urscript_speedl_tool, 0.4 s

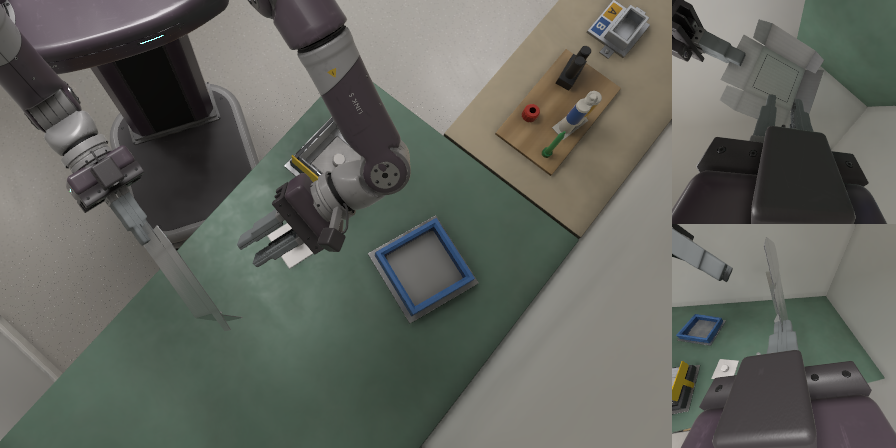R -258 980 252, 57 29 -77, -73 -24 -64, 0. L -96 959 227, -79 46 -40, 60 52 -61, 24. Base. Camera 1314, 2 96 26, 100 -2 0

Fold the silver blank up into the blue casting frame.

speedl(in_tool([-0.035, -0.011, 0.004, 0.00, -0.02, -1.52]), a=5) # right
rq_move(255) # right
speedl(in_tool([0.019, -0.040, -0.018, 0.01, 0.04, -0.05]), a=5) # left
rq_move(190) # left
set_base([0.000, 0.000, 0.000])
